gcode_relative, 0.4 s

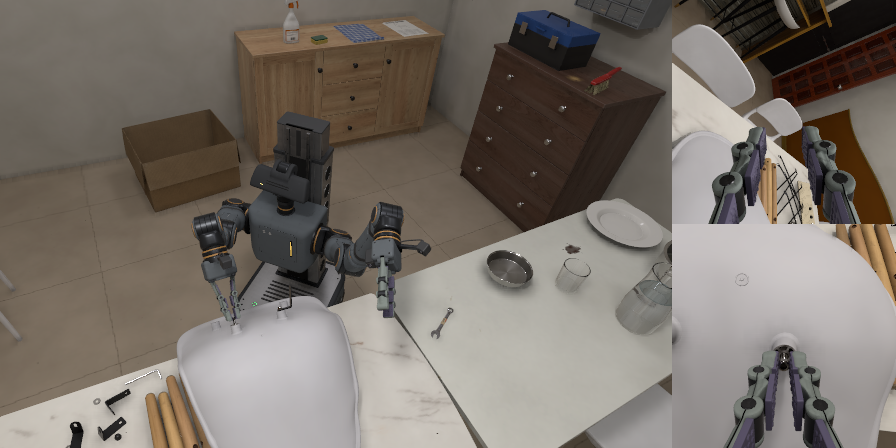R 626 120 153, 51 53 -68, 76 -64 7, 9. L 600 495 343, 93 27 -25, 33 -33 88, 30. Camera 1198 553 1091, -71 -22 -67, -35 94 6

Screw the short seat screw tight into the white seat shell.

T1 G91 G1 X0.0 Y0.1 Z0.0 A-0.1 B0.2 C0.4 S24.2
T2 G91 G1 X0.0 Y0.1 Z0.0
